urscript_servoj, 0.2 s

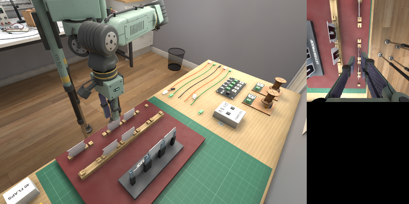R joints -60 112 79 112 -114 -91 -164, 660 1 101, 1 1 -100, -94 -34 -1, 16. Torso joints 587. Base. Camera 1049 -68 487, -65 37 -66, 46 89 4
servoj([-1.0529, 1.9536, 1.3867, 1.9559, -1.9825, -1.5895, -2.8587])
rq_move(221)
set_torso([0.587])
set_base([0.000, 0.000, 0.0000])

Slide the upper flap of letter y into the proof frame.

servoj([-1.0557, 1.9361, 1.4023, 1.9806, -1.9690, -1.5746, -2.8731])
